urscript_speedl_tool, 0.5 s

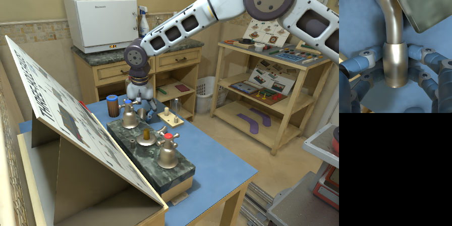R -97 441 697, -2 99 11, -100 -1 -7, 30, tips 19 -23 146, 18 23 146, -18 24 146, -18 -23 146. Base. Camera 467, 1 52 85, 100 -3 0

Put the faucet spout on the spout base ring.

speedl(in_tool([-0.021, -0.014, -0.106, 0.00, 0.00, 0.00]), a=5)
rq_move(226)
set_thumb([0.000, 0.013, -0.009])
set_index([0.000, -0.017, -0.013])
set_middle([0.000, -0.018, -0.011])
set_ring([0.000, 0.017, -0.011])
set_base([0.000, 0.000, 0.000])
